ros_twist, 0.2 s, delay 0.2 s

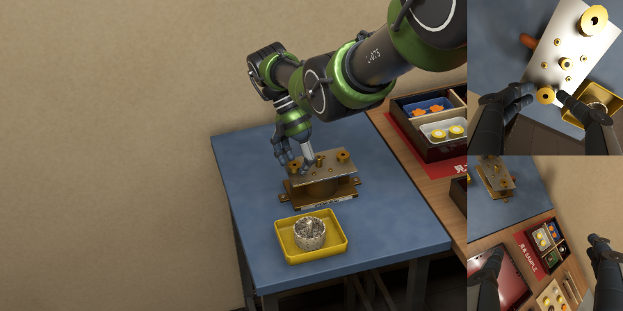R 583 69 311, 58 33 -75, 81 -11 58, 126, tips 0 -75 146, 12 74 147, -12 74 147. L 562 433 98, 2 2 -100, -75 -67 -3, 35, tips 0 26 146, 12 -26 147, -12 -26 146. Base. Camera -458 371 965, 76 15 -63, 10 -99 -11

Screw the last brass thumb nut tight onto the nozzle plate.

right_twist: {linear: {x: 0.000, y: 0.000, z: 0.000}, angular: {x: 0.00, y: 0.00, z: 0.00}}
right_gripper: {position: 0.126}
right_thumb: {thumb_x: 0.000, thumb_y: 0.000, thumb_z: 0.000}
right_index: {index_x: 0.000, index_y: 0.000, index_z: 0.000}
right_middle: {middle_x: 0.000, middle_y: 0.000, middle_z: 0.000}
left_twist: {linear: {x: 0.001, y: -0.001, z: 0.002}, angular: {x: 0.00, y: 0.00, z: 2.13}}
left_gripper: {position: 0.035}
left_thumb: {thumb_x: 0.000, thumb_y: 0.000, thumb_z: 0.000}
left_index: {index_x: 0.000, index_y: 0.000, index_z: 0.000}
left_middle: {middle_x: 0.000, middle_y: 0.000, middle_z: 0.000}
cmd_vel: {linear: {x: 0.000, y: 0.000}, angular: {z: 0.00}}
